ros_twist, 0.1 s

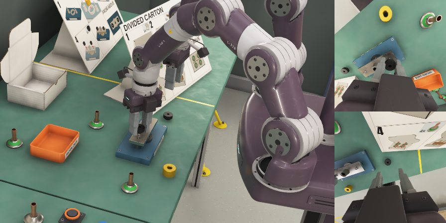R 356 -295 130, -1 0 -100, -29 -96 0, 46. L 418 -72 87, 0 1 -100, 76 65 1, 28. Base. Camera 276 1213 948, 5 -85 -52, -98 -13 12

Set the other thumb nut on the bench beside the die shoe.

right_twist: {linear: {x: 0.000, y: 0.000, z: 0.000}, angular: {x: 0.00, y: 0.00, z: 0.00}}
right_gripper: {position: 0.046}
left_twist: {linear: {x: 0.055, y: 0.078, z: -0.014}, angular: {x: 0.06, y: -0.04, z: -1.42}}
left_gripper: {position: 0.000}
cmd_vel: {linear: {x: 0.000, y: 0.000}, angular: {z: 0.00}}
